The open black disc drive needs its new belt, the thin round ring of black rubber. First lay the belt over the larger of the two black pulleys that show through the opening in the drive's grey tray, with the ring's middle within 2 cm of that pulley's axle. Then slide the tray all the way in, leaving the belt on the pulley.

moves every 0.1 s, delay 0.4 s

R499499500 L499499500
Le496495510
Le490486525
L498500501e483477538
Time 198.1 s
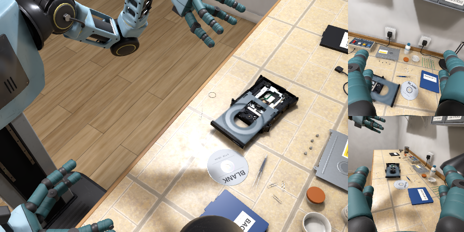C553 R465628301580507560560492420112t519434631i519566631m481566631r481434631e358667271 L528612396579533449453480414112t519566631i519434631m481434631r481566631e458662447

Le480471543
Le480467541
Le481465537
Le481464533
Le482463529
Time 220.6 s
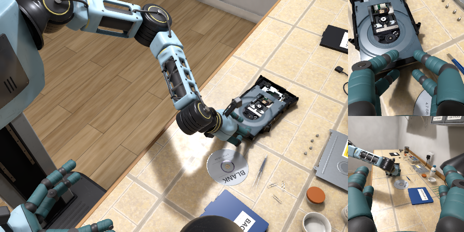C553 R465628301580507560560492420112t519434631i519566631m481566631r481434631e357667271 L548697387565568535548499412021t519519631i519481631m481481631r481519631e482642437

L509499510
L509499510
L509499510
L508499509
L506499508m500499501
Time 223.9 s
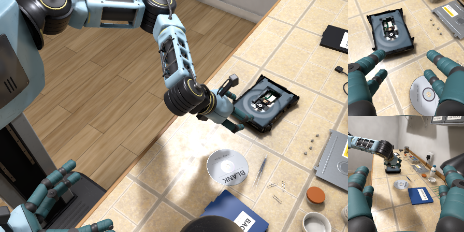C553 R465628301580507560560492420112t519434631i519566631m481566631r481434631e357667271 L541672383565567536548500412063t519540631i519461631m481460631r481540631e486633437

done
